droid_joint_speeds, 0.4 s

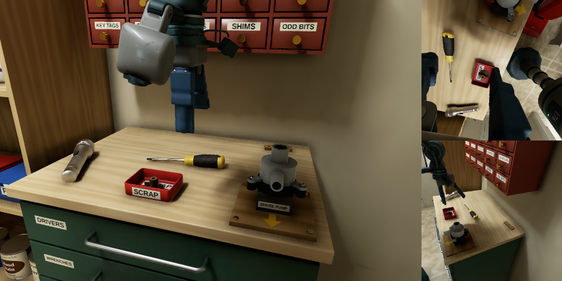R joints 37 32 106 0 41 -106, 459 -325 153, 2 -1 -100, -93 36 -2, 90. Torso joints 327. Camera 15 -307 284, 93 -13 -34, -13 -99 3

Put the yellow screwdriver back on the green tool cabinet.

[0.01, -0.06, 0.07, 0.00, 0.00, -0.01, 0.00, 0.000]
